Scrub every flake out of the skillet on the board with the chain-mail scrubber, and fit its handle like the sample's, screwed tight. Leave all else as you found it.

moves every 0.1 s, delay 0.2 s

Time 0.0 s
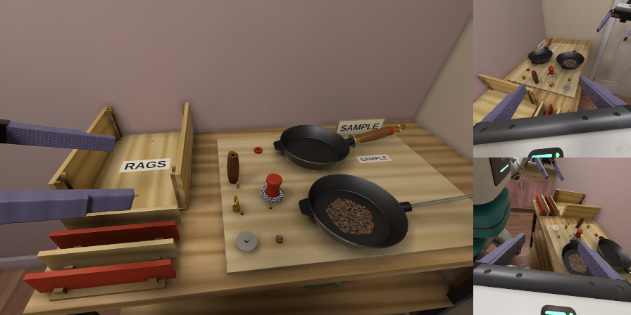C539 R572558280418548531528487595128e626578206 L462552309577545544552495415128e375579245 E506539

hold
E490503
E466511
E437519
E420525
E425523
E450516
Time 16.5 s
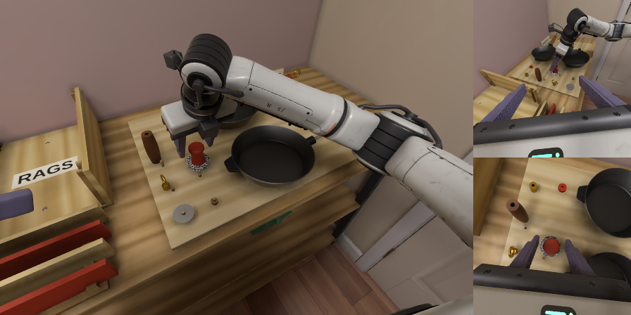C546 R477593351478592533583501555062e561559316 L433554297549550571585492447120e374570199 E484546

R526492511494492501500 L508516524494489501460e493486531
R527499511494491501500 L511515522494490501500e502509546
R532500513493489502500 L518517522493489501500e511520561
R539500516492487502500 L527520522491487501500e519519573
R545501518491486502500 L534522517490486502500e524509574
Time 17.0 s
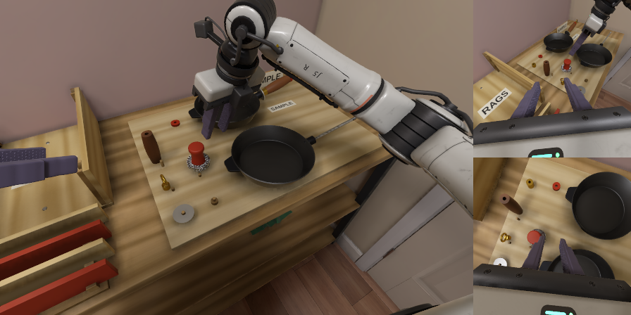C546 R491588357471594518573509568036e573556316 L438564311532562572594488468058e372565219 E484546

R546500518490485501500 L536523509490485502500e529502569
R546500518490484501500 L535524499490485502500e531497560
R546500518491484502500 L531524490490485502500e528490550
R544502518491485502500 L524523483490485501500e523484539
R540507516492486501500 L517523479490486501500e519484530
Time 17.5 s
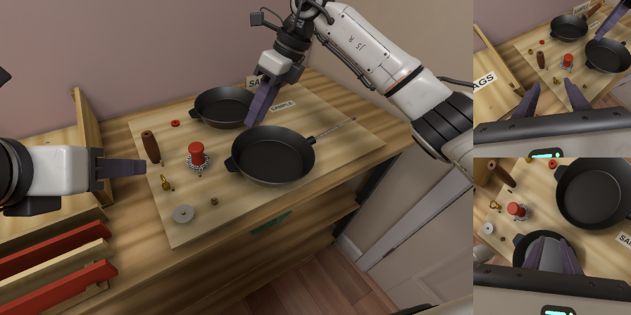C546 R517588367466594491550526582036e580551315 L456576314510575565599488497058e388566254 E484546

R534510513493488500500 L514523483490487501500e521484527
R526511510495491500500 L517523496489486501500e525483529
R517510506497494500500 L519523506489485501500e529482529
R508506503 L520523509489485501500e529483526
L519521509490487501500e529483522
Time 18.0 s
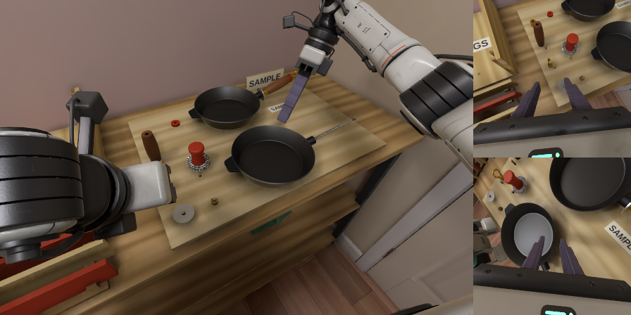C546 R533593373466590473532538587036e570542318 L466589309492586550596494527058e401556271 E484546

L516518507492489501500e522486516
L511513505494492500500e515489510
L506506502e506494504
hold
L500500500500500500500
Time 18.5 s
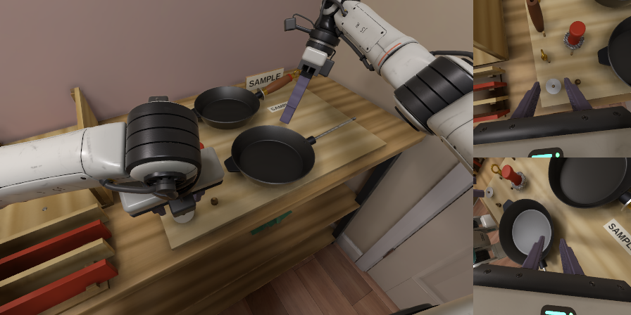C546 R533593373467590473532538587036e570542318 L473597312482592536590500544058e412549279 E484546

L500500500
hold
R499503499 L500502500
R497510496 L500508500e495496499
R495517494 L499514500e494491499
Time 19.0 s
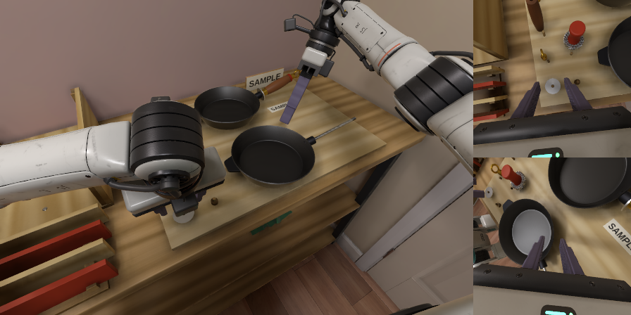C546 R533593373467591473532538587036e570543318 L473598312482592536590500544058e412550279 E484546

R493519494 L499516500e496489500
R493518494500500500500 L500515500500499499500e497491500
R495514495 L500511501
R497509497 L500507501
L500504500
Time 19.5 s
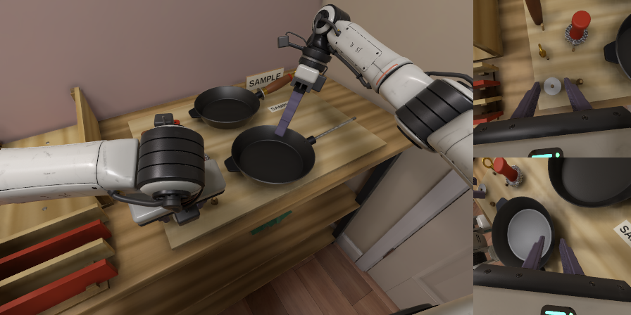C546 R530602370468591473532538587036e574550317 L473605312482592536589500545058e410545279 E484546

hold
R500500500
hold
R500500500500500500464 L500500500500500500460
L500500500500500500460
L500500500500500500460
hold
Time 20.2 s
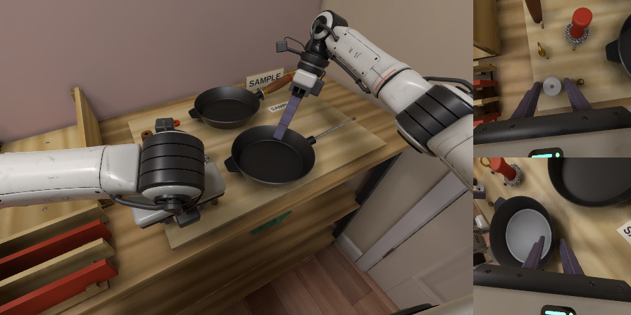C546 R530603369467591473533538587035e574551316 L473606312483592536589500545058e410546278 E484546

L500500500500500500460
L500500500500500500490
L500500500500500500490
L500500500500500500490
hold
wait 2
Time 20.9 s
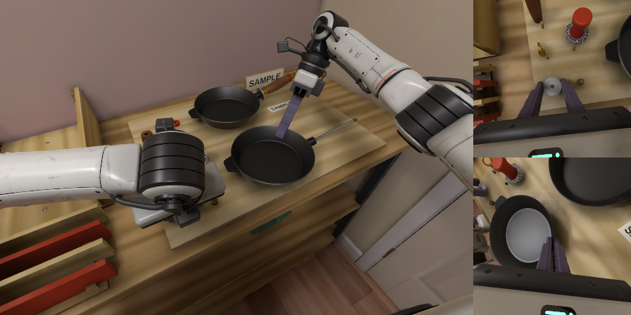C546 R530603369467590472531539587005e574551316 L473606312482592535589500545042e410546278 E484546

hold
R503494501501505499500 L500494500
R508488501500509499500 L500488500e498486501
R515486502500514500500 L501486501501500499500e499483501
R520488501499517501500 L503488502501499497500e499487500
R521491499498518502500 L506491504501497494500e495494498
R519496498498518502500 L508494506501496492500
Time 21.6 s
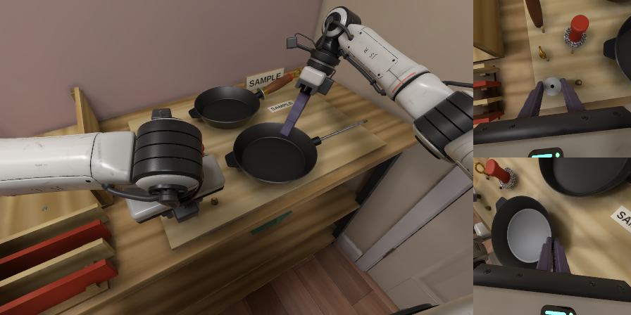C546 R536600370463591480548537580007e584553313 L474601313484592536589497545042e410541279 E484546

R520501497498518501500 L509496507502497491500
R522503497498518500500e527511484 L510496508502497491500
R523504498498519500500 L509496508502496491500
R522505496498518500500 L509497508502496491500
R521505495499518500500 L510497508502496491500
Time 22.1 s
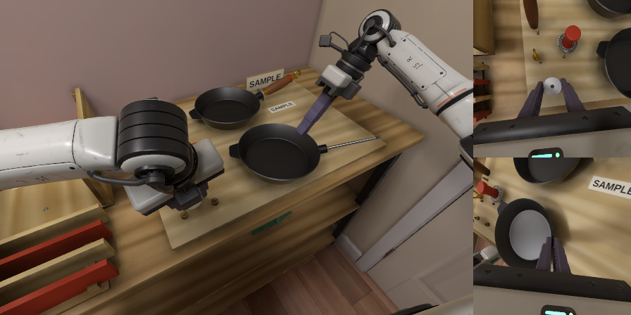C546 R546599368456589492570541558006e600557305 L479598317497592538584482551042e407543277 E484546

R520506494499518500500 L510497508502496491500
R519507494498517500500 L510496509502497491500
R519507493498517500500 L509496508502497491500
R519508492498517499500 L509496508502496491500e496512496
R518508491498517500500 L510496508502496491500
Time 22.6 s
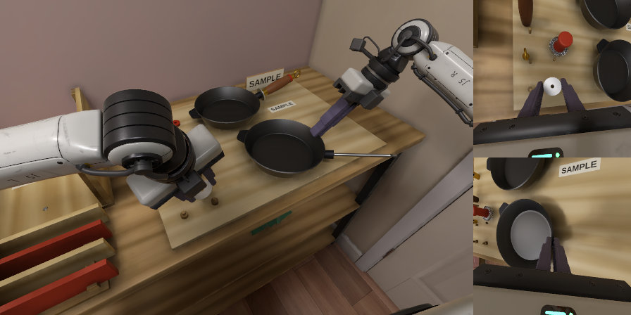C546 R555599366453588507585543531006e614558293 L484596321510590542576466556042e405546276 E484546

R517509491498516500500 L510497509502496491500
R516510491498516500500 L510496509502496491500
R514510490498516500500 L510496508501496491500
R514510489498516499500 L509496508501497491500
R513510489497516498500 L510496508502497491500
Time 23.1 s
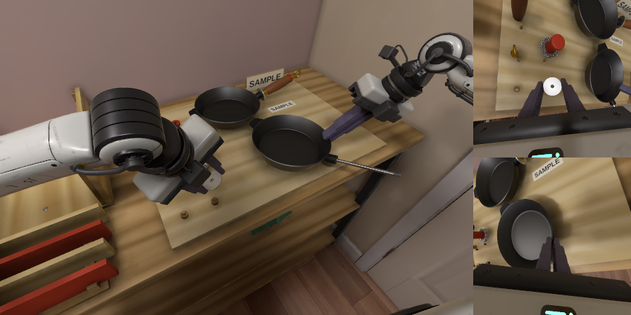C546 R561599362456587523589545500006e625553281 L489594325522586546564452560042e404551274 E484546

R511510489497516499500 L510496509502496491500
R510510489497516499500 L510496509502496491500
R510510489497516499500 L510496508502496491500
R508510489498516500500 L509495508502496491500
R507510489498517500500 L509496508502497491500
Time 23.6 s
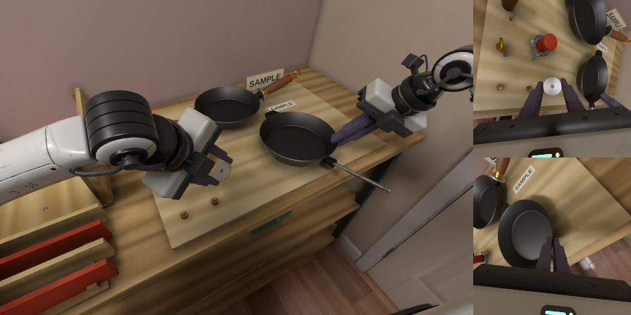C546 R565599359466587536584545470006e631545273 L494592330533580550550440562042e403556272 E484546

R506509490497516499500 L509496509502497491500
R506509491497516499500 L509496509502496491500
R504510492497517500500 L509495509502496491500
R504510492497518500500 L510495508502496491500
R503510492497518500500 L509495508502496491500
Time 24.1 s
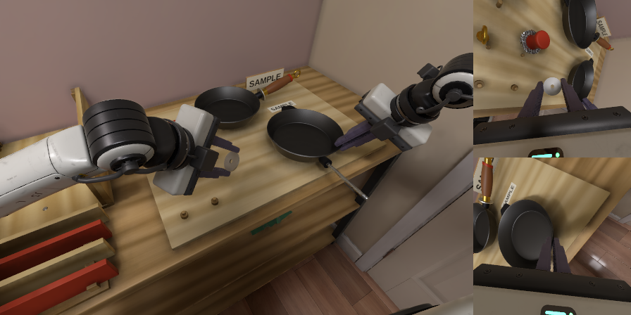C546 R567599355480587545570545445006e632541270 L499589334543571556534430563042e403562270 E484546

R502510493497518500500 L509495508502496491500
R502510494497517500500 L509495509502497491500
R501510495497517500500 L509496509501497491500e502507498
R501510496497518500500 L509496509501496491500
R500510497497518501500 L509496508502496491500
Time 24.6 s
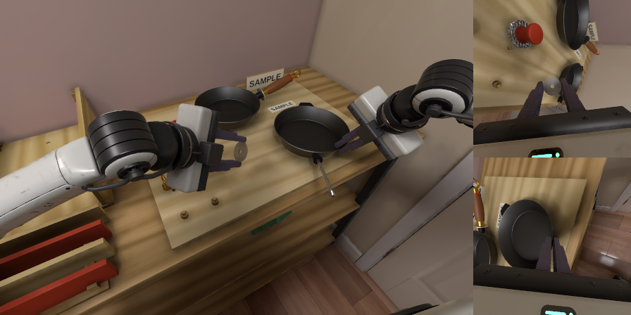C546 R566599353496587549548545425006e629549275 L504586339550561561517424563042e404567269 E484546

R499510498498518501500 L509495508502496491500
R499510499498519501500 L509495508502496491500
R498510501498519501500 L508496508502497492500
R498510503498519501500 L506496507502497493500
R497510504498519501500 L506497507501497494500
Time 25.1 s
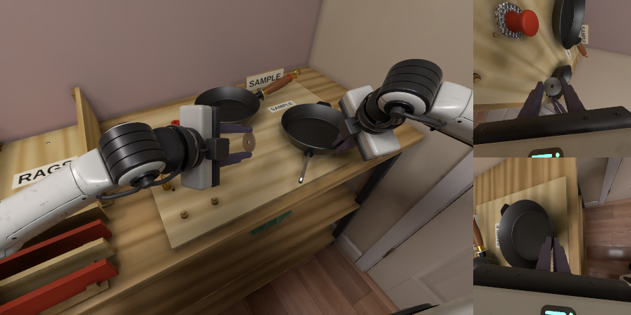C546 R564599353512587548520545413006e620559286 L508583343555550567499421561042e407573267 E484546

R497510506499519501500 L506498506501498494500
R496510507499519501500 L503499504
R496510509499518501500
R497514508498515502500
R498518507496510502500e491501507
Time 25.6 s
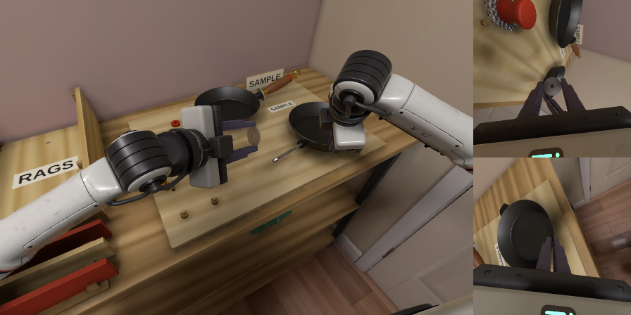C546 R562599356528588539489543411006e606567297 L510582345557545569491420559042e409577266 E484546

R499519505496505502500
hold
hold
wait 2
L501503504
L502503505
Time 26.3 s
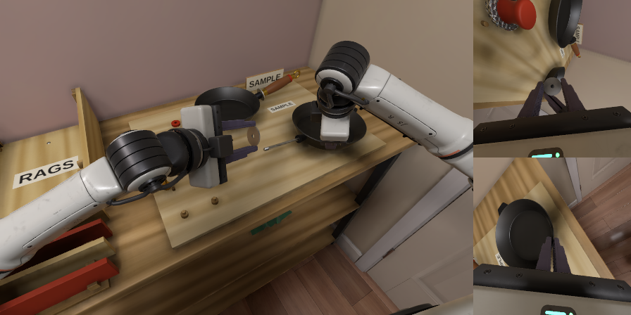C546 R561599357530589535481541411006e603566301 L510582345557544569491420559042e409577266 E484546

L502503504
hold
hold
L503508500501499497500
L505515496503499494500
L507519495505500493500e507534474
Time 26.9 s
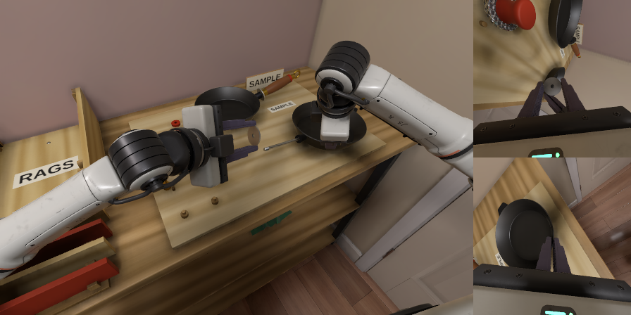C546 R561599357530589535481541411006e603566301 L510582346557544569491420559042e409579265 E484546

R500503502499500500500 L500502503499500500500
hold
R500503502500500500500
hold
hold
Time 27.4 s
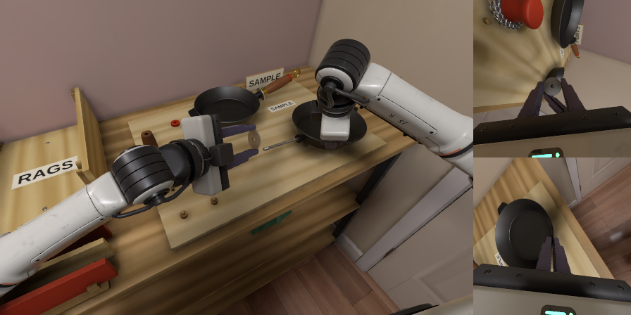C546 R561599357530589534481541411006e602565300 L510584345558541571487419557042e409581263 E484546

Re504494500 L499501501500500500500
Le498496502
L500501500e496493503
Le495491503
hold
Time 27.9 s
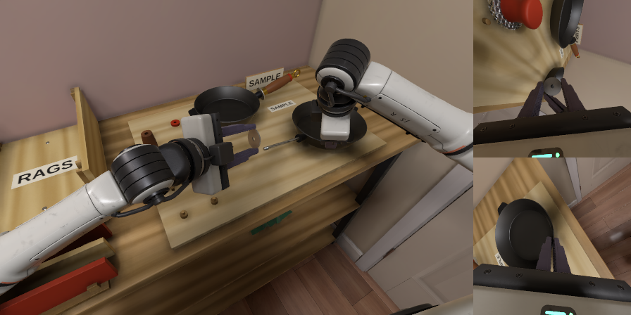C546 R561599357530589534481541411006e604563300 L510584345558541571487419557042e408579263 E484546

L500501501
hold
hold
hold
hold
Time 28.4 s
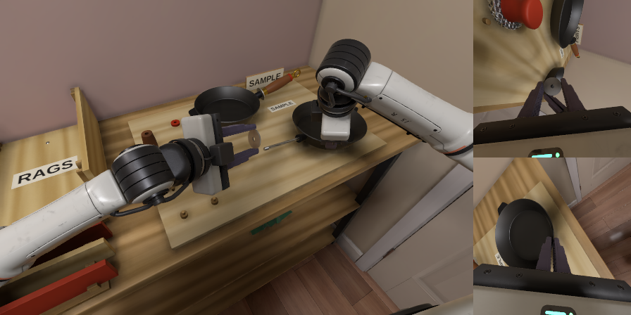C546 R561599357530589534481541411006e603563300 L510584345558541571487419557042e407578264 E484546

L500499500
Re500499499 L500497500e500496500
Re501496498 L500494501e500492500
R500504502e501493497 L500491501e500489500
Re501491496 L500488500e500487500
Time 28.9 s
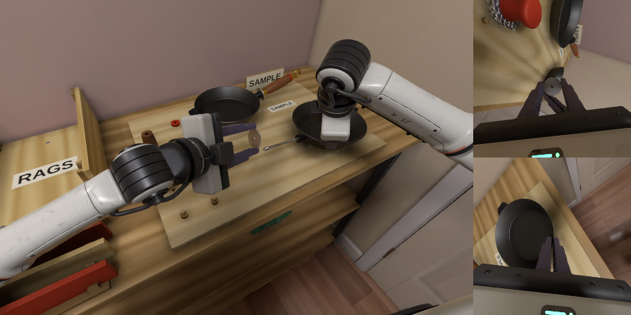C546 R561600357530589534481541411006e604563300 L510584345558541571487419557042e407577264 E484546

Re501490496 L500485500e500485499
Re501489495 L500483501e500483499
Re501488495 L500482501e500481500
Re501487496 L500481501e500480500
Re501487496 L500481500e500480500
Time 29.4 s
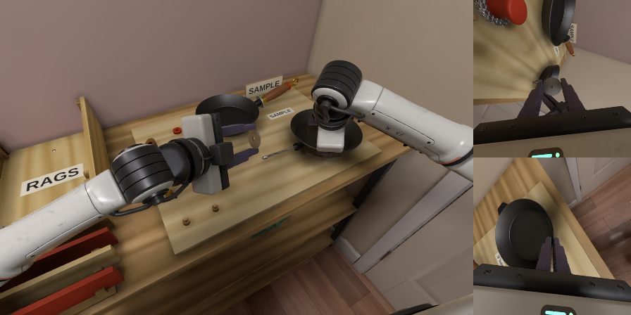C546 R561609357530589534481541411006e604566298 L510584345558541571487419557042e407577264 E484546

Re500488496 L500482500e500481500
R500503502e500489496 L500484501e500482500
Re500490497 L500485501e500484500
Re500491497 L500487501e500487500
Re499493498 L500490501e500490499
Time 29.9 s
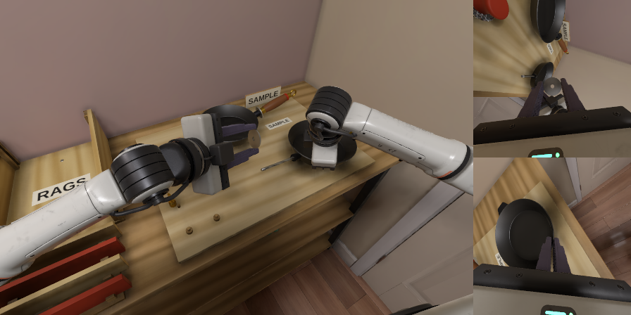C546 R561619357530589534481541411006e605569296 L510584345558541571487419557042e407577264 E484546

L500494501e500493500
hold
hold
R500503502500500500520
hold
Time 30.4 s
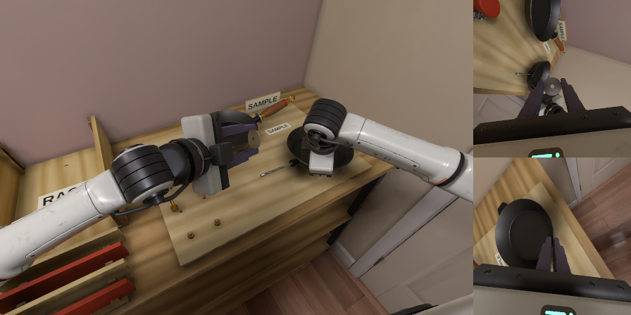C546 R561623357530589534481541411006e605571295 L510584345558541571487419557042e407578264 E484546

hold
hold
hold
R500500500
hold
R499501501500501501500 L501506500497499499500e505507497
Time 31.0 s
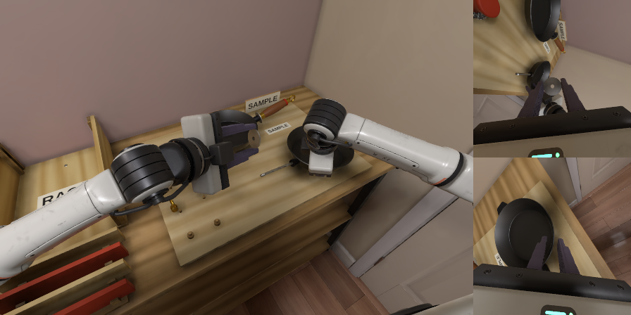C546 R561623357530589534481541411026e604571295 L510584345558541571487419557042e407578264 E484546

R498504503500503502500 L501515500493497497500e511517493
R497505504500504503500 L501524499490495495500
R496505504501504504500 L501528499488494495500
R498505503501503503500 L501529499487494494500
R500505502 L501530499487494494500e514518490
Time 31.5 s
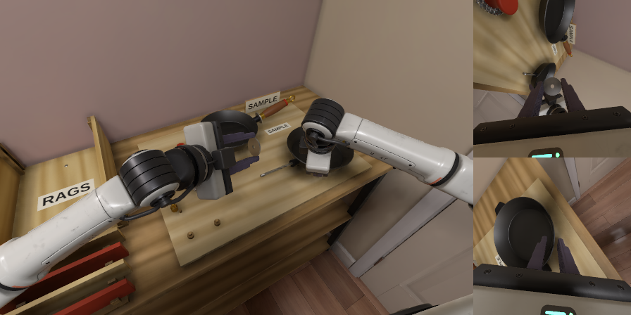C546 R560625358528590533474540412026e603572295 L511593345556547568479429567042e412585261 E484546

R500505502500501501500 L500527499489495495500e515518490
R500505502500501501500 L501520499491496497500
R500503502500501501500 L501512499495497498500
L500505500498499499500
hold
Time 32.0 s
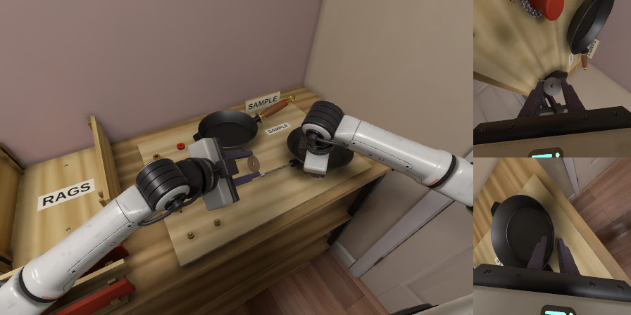C546 R560628360527591533471540413026e603573295 L511606344554555563467444576042e418592257 E484546

hold
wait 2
L500499499
L500498498
L499498497
hold
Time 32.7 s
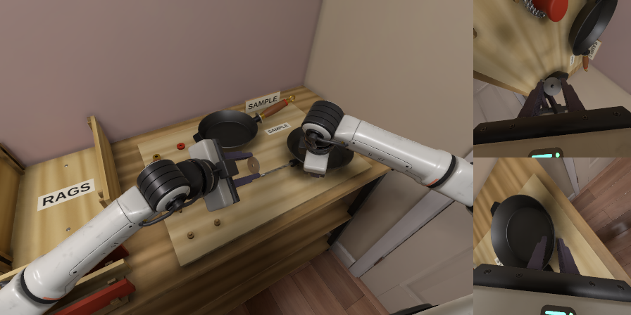C546 R560628360527591533471540413026e603573295 L511606344555555563467444576042e418592257 E484546

L500500500
hold
hold
R500500500500500500474
hold
hold
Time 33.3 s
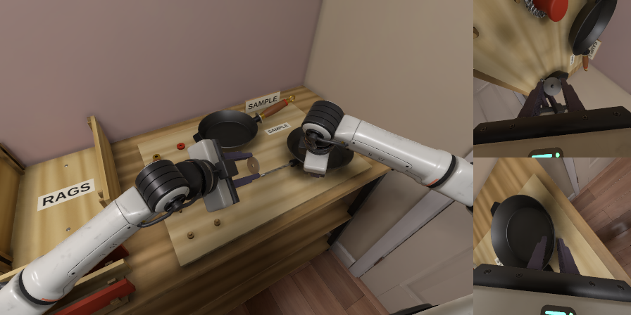C546 R560628360527591533471540413026e603573295 L511605344555555563467445576042e417592257 E484546

hold
hold
hold
R499499501499501500500
R497499501499503500500
R497499502499504500500
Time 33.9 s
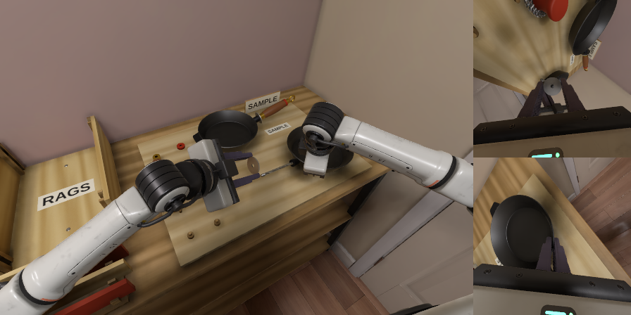C546 R560628360527590533470541414005e603573295 L511605344555555563467444576042e417592257 E484546

R498500502499503500500
R500501501499502500500
hold
hold
L500508500502500497500
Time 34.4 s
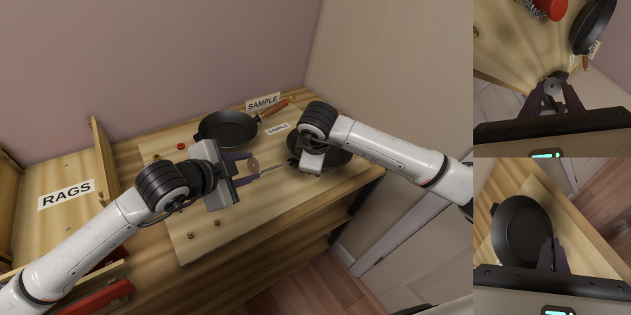C546 R558628360528590532467541415005e601574296 L511605344555555563467444576042e417592257 E484546

L499515500504500494500e500516479
L500520500505500492500e504523471
L501520501506500492500e508522472
L505516503505500495500e512516481
L507509505502500498500e513509493
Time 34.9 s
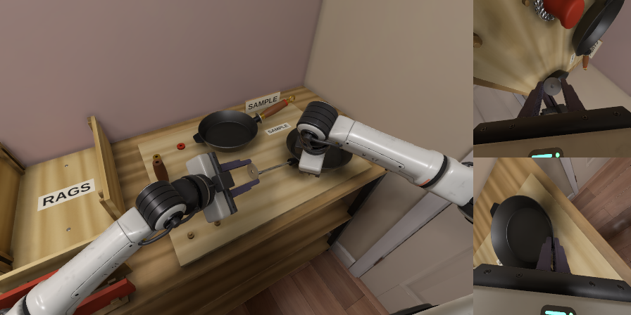C546 R559628360528590532467541415005e601574296 L511613344560544567462443573042e419600247 E484546

L505504504500500499500
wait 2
L501500500
hold
L502501502
L504501503500499500500
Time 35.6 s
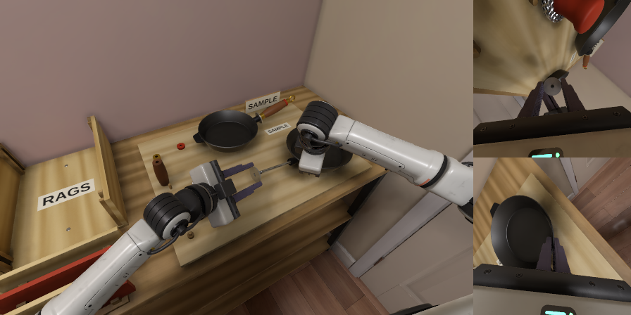C546 R558628360528590532466541415005e601574296 L513615345561542567460443572042e422602245 E484546

L505501503
L505502504
L505503504
L506503504
L505503503
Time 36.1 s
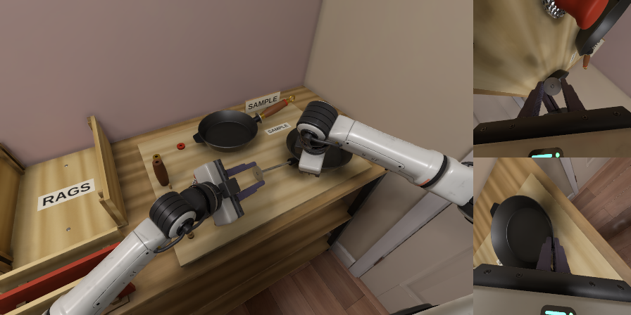C546 R558628360528590532466541415005e601574296 L515616347561542568460443571042e426603246 E484546

L504502503499500501500
L504502503496500505500
L504501503494500509500
L502501502496500507500
hold
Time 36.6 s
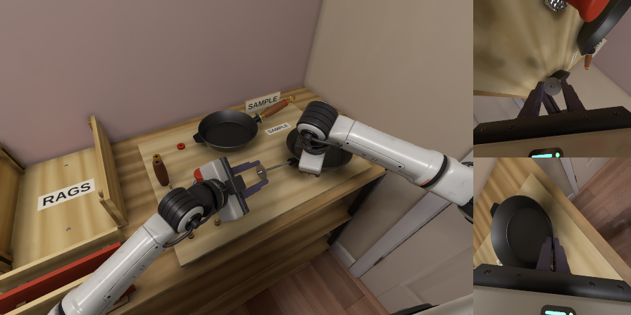C546 R559628360528590533466541415005e601574296 L518617348558547566463443573042e429601251 E484546

hold
L503500502498500502500
L506501504497500503500
L507502505498500503500
L506502505499500502516
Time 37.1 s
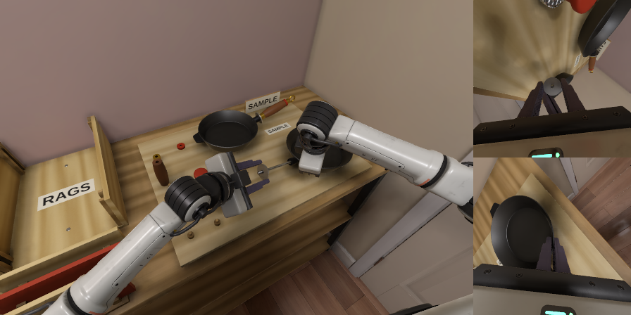C546 R559628360528590533466541415005e601574296 L519617349555553564466444576042e432599254 E484546

L504501503
hold
L500500500
hold
hold
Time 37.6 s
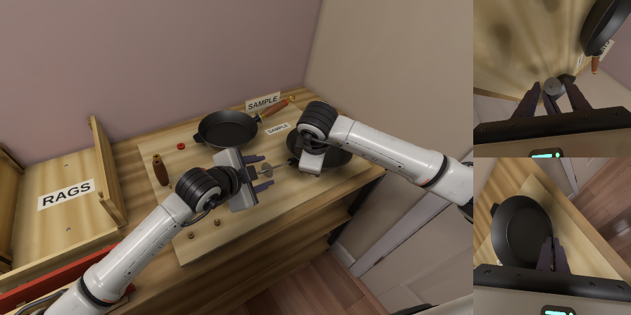C546 R558628360528590533466541415005e601574296 L521618351554555563467444576058e434598255 E484546

hold
hold
hold
L500501501
Le497498501
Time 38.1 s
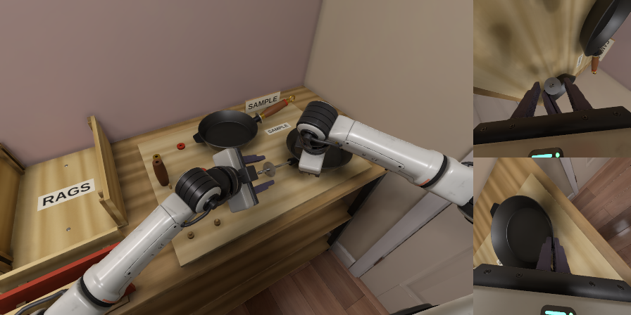C546 R558628360528590533466541415005e601574296 L521618351554555563467444576058e434598255 E484546

hold
hold
hold
hold
hold
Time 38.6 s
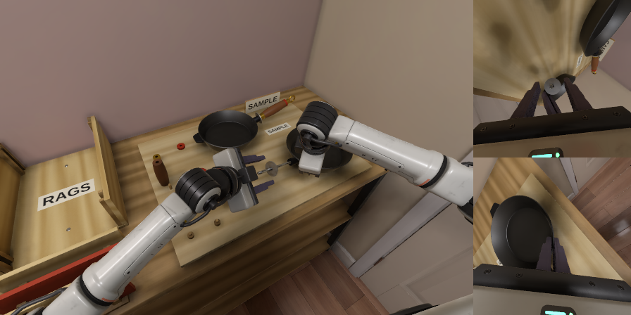C546 R558628360528590533466541415005e601574296 L521618351554555563467444576058e433598256 E484546

hold
hold
hold
hold
hold
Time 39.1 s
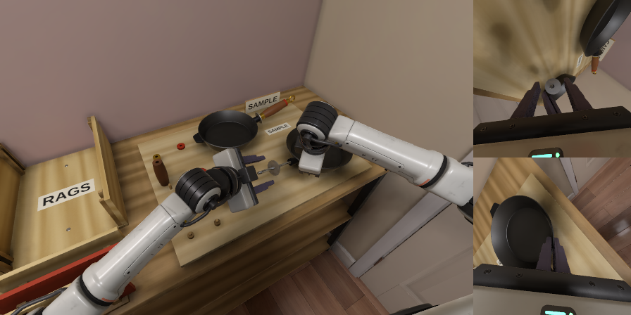C546 R558628360528590533466541415005e601574296 L521618351554555563467444576058e433598256 E484546

hold
hold
hold
hold
hold
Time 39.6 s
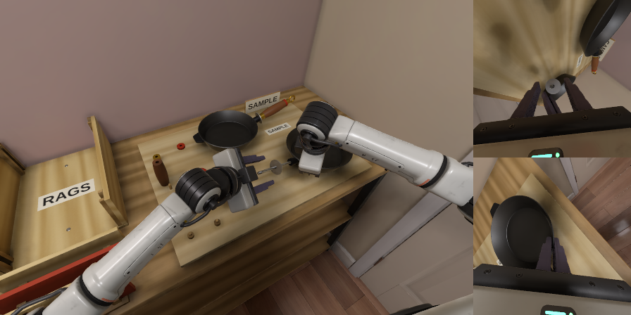C546 R558628360528590533466541415005e601574296 L521618351554555563467444576058e433598256 E484546

hold
hold
hold
hold
hold
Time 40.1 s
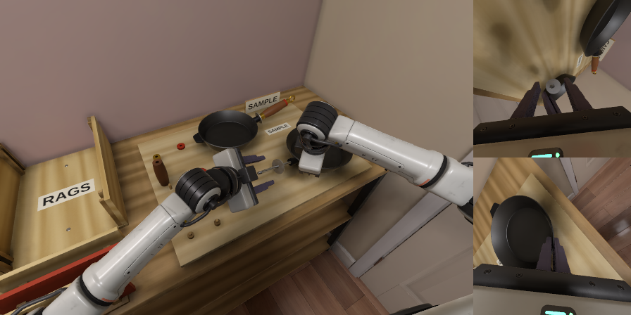C546 R558628360528590533466541415005e601574296 L521618351554555563467444576058e433598256 E484546

hold
hold
hold
hold
hold
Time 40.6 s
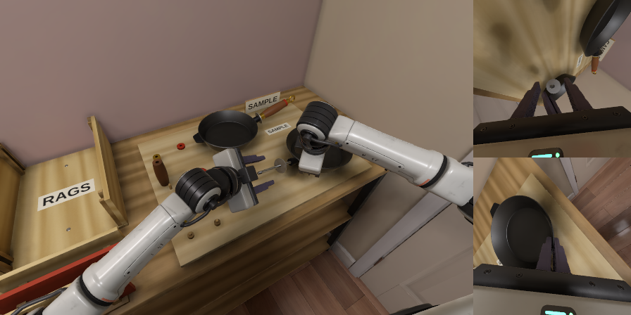C546 R558628360528590533466541415005e601574296 L521618351554555563467444576058e433598256 E484546

hold
hold
hold
hold
hold
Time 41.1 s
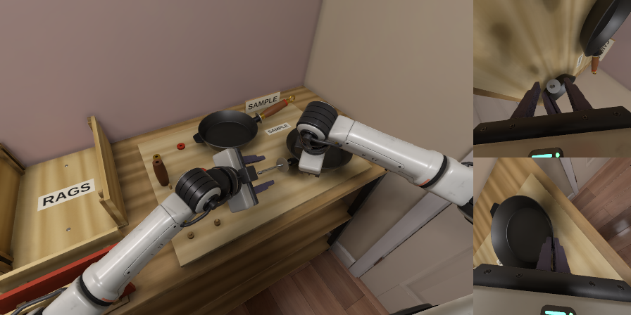C546 R558628360528590533466541415005e601574296 L521618351554555563467444576058e433598256 E484546

hold
hold
hold
hold
hold
